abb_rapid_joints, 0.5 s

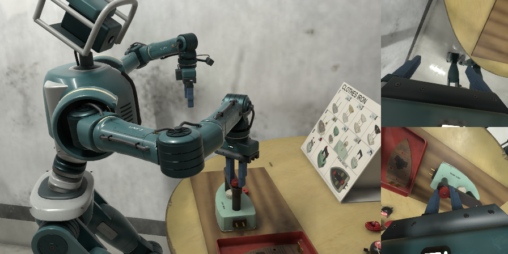R joints 95 53 -92 114 93 -90 -162, 414 -210 926, 0 0 -100, -68 73 0, 25. L joints 99 73 -78 125 -76 105 -125, 341 297 1009, 0 1 -100, 0 -100 -1, 110. Torso joints 338. Base. Camera 203 -1235 1467, 9 93 -35, 99 -10 -4
T_ROB_R: MoveAbsJ [94.9,52.7,-92.0,114.2,93.5,-90.4,-161.5], vmax, fine, tool0;
T_ROB_R: g_MoveTo 24.6;
T_ROB_L: MoveAbsJ [98.5,72.8,-77.6,125.2,-75.8,105.5,-125.5], vmax, fine, tool0;
T_ROB_L: g_MoveTo 110.0;
Set_torso [338.0];
Set_base [0.0,0.0,0.0];

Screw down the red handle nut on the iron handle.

T_ROB_R: MoveAbsJ [94.7,52.7,-92.3,114.3,93.1,-90.1,-131.6], vmax, fine, tool0;
T_ROB_R: g_MoveTo 0.0;
T_ROB_L: MoveAbsJ [98.2,73.0,-77.8,125.5,-76.2,105.1,-125.6], vmax, fine, tool0;
Set_torso [340.8];
Set_base [-0.2,0.1,0.0];
